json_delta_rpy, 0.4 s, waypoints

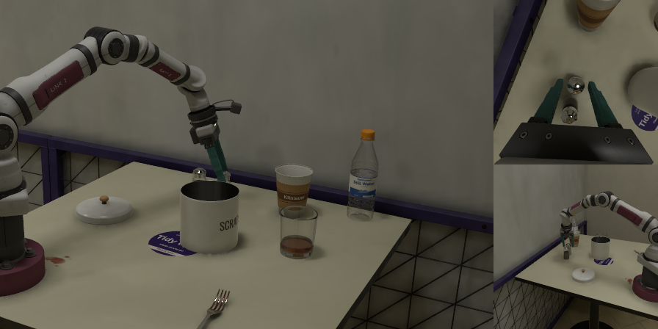R 244 -528 826, -15 -31 -94, -90 43 0, 50. Camera -1337 -10 1432, 89 -32 -33, -33 -94 4

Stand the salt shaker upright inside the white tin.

{"arm": {"grip": 0.00}}
